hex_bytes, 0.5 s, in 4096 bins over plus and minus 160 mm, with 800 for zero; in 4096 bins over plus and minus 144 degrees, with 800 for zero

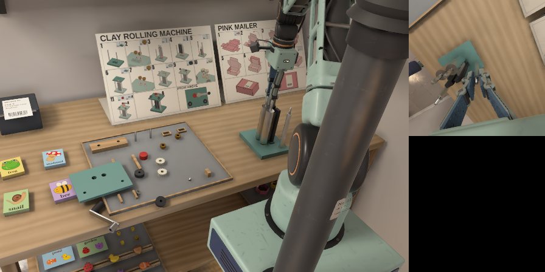R 267 556 1036, 0 100 0, -19 0 98, 12. Base. Camera 698, 5 57 82, 100 -9 0

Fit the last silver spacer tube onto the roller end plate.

8017FD802800800800D50800800800
